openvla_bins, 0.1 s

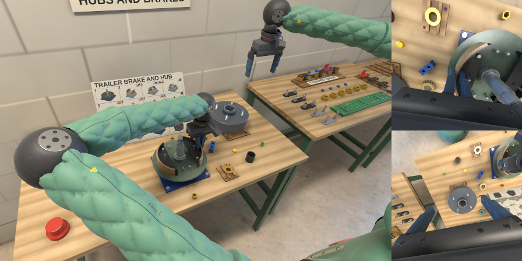R 258 -234 864, -6 75 65, -92 21 -33, 110. L 16 62 926, -6 75 66, -89 25 -37, 9. Base. Camera 757, 6 -75 -66

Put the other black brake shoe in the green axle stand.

128 128 128 128 128 128 255 128 129 129 128 128 128 0 128 128 128
